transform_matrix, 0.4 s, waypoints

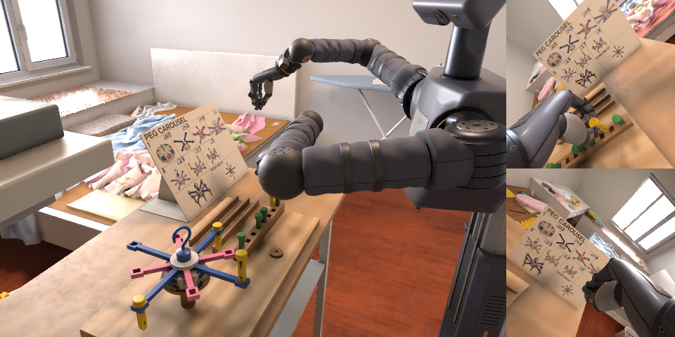R 546 -310 1146, 14 -3 -99, 97 -18 15, 0, tips 13 41 123, 22 48 125, 4 50 125, -12 51 122, -27 53 109. L 463 -84 984, 0 0 -100, -95 32 0, 14, tips 16 -32 125, 23 -61 126, 6 -61 126, -10 -40 59, -21 -39 54. Base. Camera 328 914 1486, 17 -89 -41, -98 -19 0
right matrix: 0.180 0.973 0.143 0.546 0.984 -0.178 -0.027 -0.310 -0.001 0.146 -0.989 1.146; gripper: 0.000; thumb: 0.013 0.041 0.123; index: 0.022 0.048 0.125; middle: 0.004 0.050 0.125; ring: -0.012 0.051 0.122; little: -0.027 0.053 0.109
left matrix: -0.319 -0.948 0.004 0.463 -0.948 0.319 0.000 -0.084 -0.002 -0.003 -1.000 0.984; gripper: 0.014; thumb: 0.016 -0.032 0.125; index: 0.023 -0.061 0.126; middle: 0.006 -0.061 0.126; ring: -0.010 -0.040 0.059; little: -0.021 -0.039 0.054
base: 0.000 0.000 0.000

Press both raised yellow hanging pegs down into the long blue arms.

right matrix: 0.076 0.987 0.142 0.541 0.997 -0.079 0.012 -0.269 0.023 0.141 -0.990 1.142; thumb: 0.014 0.043 0.122; index: 0.023 0.051 0.126; middle: 0.004 0.049 0.125; ring: -0.012 0.051 0.121
left matrix: -0.064 -0.998 -0.010 0.510 -0.998 0.064 -0.002 -0.024 0.003 0.010 -1.000 1.048; gripper: 0.000; thumb: 0.016 -0.043 0.122; index: 0.023 -0.057 0.125; middle: 0.006 -0.054 0.123; ring: -0.010 -0.041 0.056; little: -0.021 -0.040 0.052
